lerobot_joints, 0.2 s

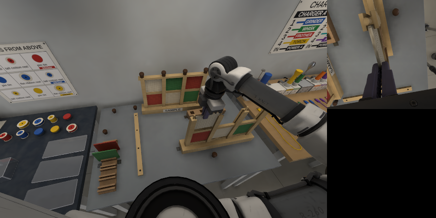R joints 71 97 -80 121 -78 94 -64, 643 -68 1010, 0 1 -100, -91 -43 -1, 4. Torso joints 664. Base. Head 14 48. Camera 247 19 1454, 65 16 -74, 24 -97 0
{"j1.pos": 70.9, "j2.pos": 97.3, "j3.pos": -79.9, "j4.pos": 120.6, "j5.pos": -78.4, "j6.pos": 94.4, "j7.pos": -64.3, "grip.pos": 3, "t1.pos": 663.8, "forward.pos": 0.0, "left.pos": 0.0, "turn_left.pos": 0.0, "pan.pos": 13.9, "tilt.pos": 48.0}

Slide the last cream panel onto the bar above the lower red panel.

{"j1.pos": 70.9, "j2.pos": 96.3, "j3.pos": -81.7, "j4.pos": 121.3, "j5.pos": -80.2, "j6.pos": 93.2, "j7.pos": -64.1, "grip.pos": 0, "t1.pos": 663.9, "forward.pos": 0.1, "left.pos": -0.2, "turn_left.pos": 0.0, "pan.pos": 14.0, "tilt.pos": 48.0}
